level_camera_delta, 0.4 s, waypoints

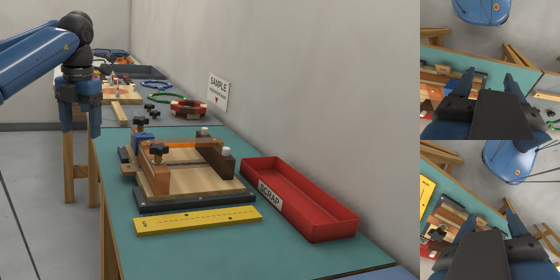R -279 294 827, 2 100 4, -95 1 31, 68. L -343 294 1048, 5 100 1, -39 1 92, 68. Base. Camera 1326, 3 33 94, 100 -10 0

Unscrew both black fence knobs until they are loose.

R500500500 L500500500 B572446526
